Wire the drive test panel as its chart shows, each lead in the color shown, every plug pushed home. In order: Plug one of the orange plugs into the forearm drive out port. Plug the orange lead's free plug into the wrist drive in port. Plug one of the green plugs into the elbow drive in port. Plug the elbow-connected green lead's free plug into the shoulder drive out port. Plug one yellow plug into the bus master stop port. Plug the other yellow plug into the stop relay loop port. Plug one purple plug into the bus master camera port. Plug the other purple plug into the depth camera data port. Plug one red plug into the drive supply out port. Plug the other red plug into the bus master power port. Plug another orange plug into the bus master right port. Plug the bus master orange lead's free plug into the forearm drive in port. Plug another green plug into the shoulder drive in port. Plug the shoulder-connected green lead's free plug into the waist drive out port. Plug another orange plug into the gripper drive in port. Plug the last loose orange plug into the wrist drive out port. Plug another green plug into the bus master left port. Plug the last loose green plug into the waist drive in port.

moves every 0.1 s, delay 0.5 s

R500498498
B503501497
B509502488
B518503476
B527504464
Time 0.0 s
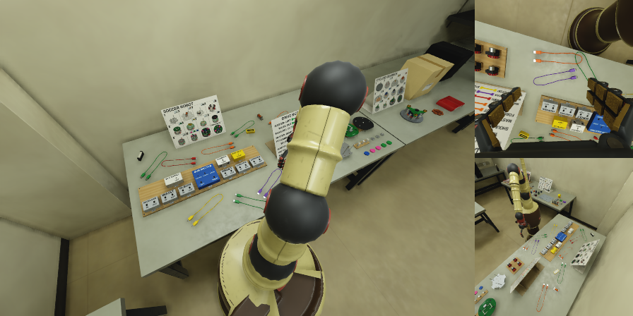C553 R572692391500600499428499431132e547548323

B534506456
B539507450
B541506447
B541506447
B538506451
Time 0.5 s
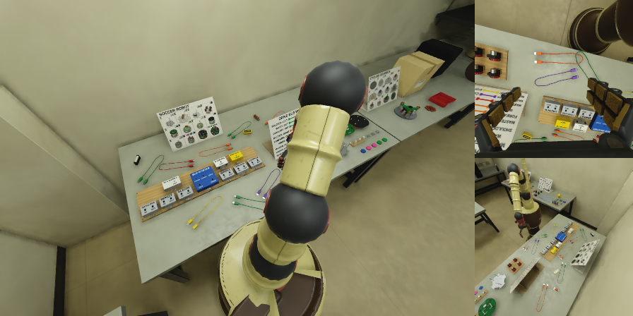C553 R571692392500600499428499431132e545548324

B532506458
B525504468
R501498497 B516503480
hold
hold
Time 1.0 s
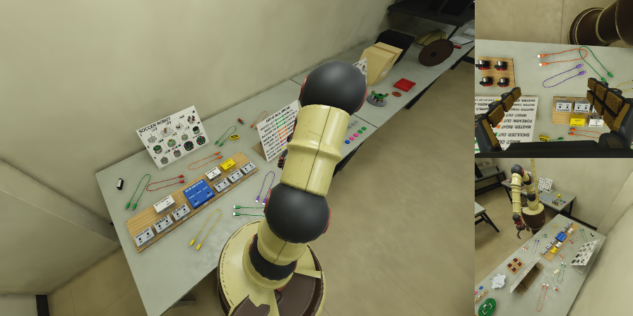C553 R572692391500600499428499431132e548548323

R499499499501500500460 B500500500
R491502508502502501460
R481505518504503502460
R472509527507505503500
R466511532510508505460
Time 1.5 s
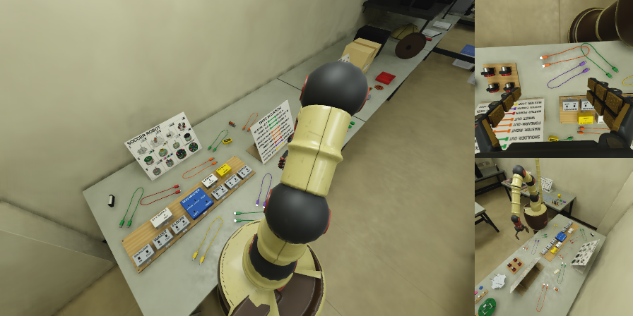C553 R572692391500600499428499431132e547547323

R462513536513511506460
R461513539515513507460
R460513540515515509460
R460512539515516509460
R459513536515518509460
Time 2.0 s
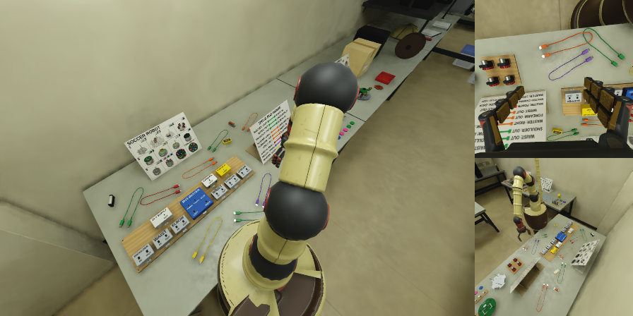C553 R562697401496600508422502437113e544550327

R458512533514519509460
R457512527513520509460
R455511523512520509462
R453512516511521509500
R451512512510522508500
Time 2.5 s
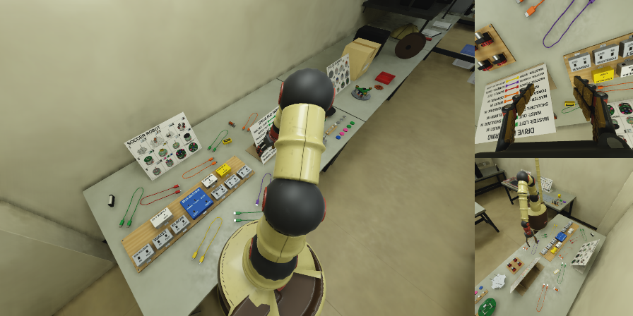C553 R540705422489593534408503462077e538558334

R450513506508523508500
R449512502507523507500
R448512498506524506500
R448513495505524506500
R447514494503523505500e460520510
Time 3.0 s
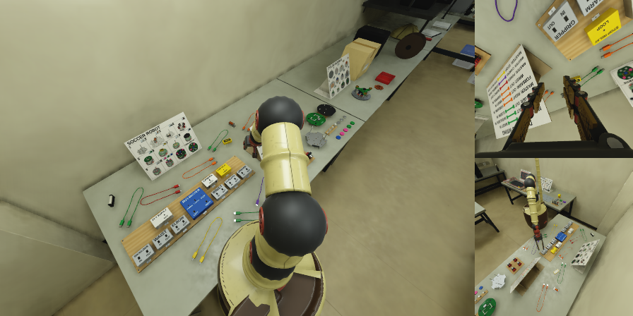C553 R517712434494584555400493499033e525574329

R446514494502523504500e456519514
R445517494501523503500e452522518
R447521494500522502500
R452527496499519501500
R457531498499517500500
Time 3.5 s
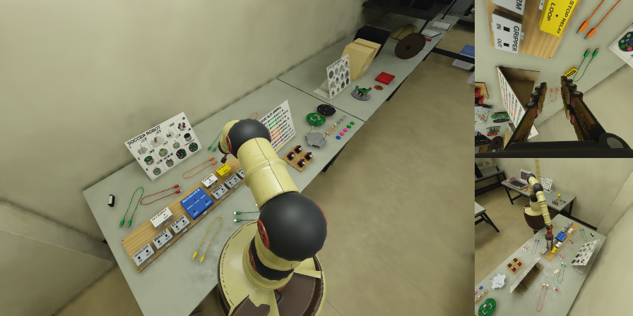C553 R490720434511579561410482540031e507586329

R468538500499515500500
R478543503499513500500
R489542503499509500500
R494536502499505500500
R499526500500502501500
